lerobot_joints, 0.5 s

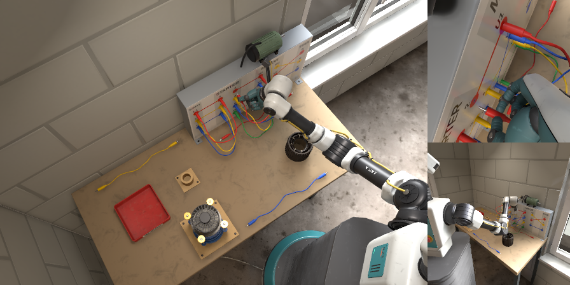R joints 37 32 85 29 -91 137, 612 -453 216, 82 34 -47, -23 -54 -81, 0, tips 19 35 106, 19 55 108, 6 45 62, -10 43 56, -22 42 51. Torso joints 422. Base. Camera 414 201 1418, 18 -35 -92, -94 -35 -5
{"j1.pos": 37.0, "j2.pos": 31.9, "j3.pos": 84.9, "j4.pos": 28.7, "j5.pos": -91.3, "j6.pos": 137.3, "grip.pos": 0, "thumb_x.pos": 18.6, "thumb_y.pos": 34.7, "thumb_z.pos": 106.1, "index_x.pos": 19.4, "index_y.pos": 55.0, "index_z.pos": 107.7, "middle_x.pos": 6.3, "middle_y.pos": 45.2, "middle_z.pos": 62.2, "ring_x.pos": -10.0, "ring_y.pos": 43.4, "ring_z.pos": 55.7, "little_x.pos": -22.0, "little_y.pos": 41.7, "little_z.pos": 50.7, "t1.pos": 422.3, "forward.pos": 0.0, "left.pos": 0.0, "turn_left.pos": 0.0}

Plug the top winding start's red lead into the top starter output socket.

{"j1.pos": 41.8, "j2.pos": 29.7, "j3.pos": 79.9, "j4.pos": 26.8, "j5.pos": -97.1, "j6.pos": 141.6, "grip.pos": 0, "thumb_x.pos": 20.1, "thumb_y.pos": 44.9, "thumb_z.pos": 100.5, "index_x.pos": 20.7, "index_y.pos": 44.9, "index_z.pos": 101.5, "middle_x.pos": 6.4, "middle_y.pos": 45.2, "middle_z.pos": 62.2, "ring_x.pos": -10.1, "ring_y.pos": 43.6, "ring_z.pos": 55.6, "little_x.pos": -21.4, "little_y.pos": 41.8, "little_z.pos": 51.4, "t1.pos": 422.3, "forward.pos": -0.1, "left.pos": 0.0, "turn_left.pos": 0.0}
